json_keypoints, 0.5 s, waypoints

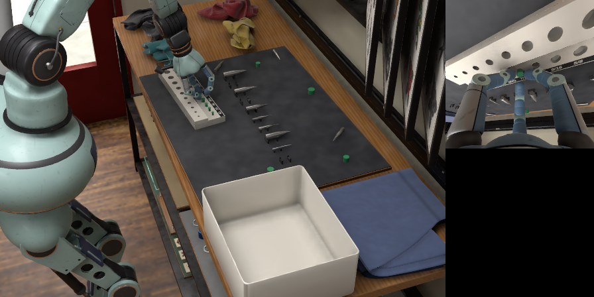R 432 171 51, 28 -9 -95, 76 63 16, 17, tips 0 -17 145, 15 9 146, -14 8 145. Base. Camera -45 -1430 1151, 25 74 -62, 94 -34 -3
{"arm": {"points": [398.0, 182.4, 165.5, 418.0, 159.5, 47.9, 446.1, 183.1, 54.0], "thumb": [0.0, -16.6, 145.3], "index": [14.9, 8.9, 146.1], "middle": [-13.6, 7.9, 145.2]}, "base": [0.0, 0.0, 0.000]}

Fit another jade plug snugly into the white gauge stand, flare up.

{"arm": {"points": [401.1, 184.0, 173.0, 416.5, 157.2, 54.4, 453.9, 189.1, 62.5], "thumb": [0.0, -25.0, 147.9], "index": [21.3, 11.3, 147.3], "middle": [-17.7, 10.0, 146.2]}, "base": [0.0, -0.2, 0.000]}
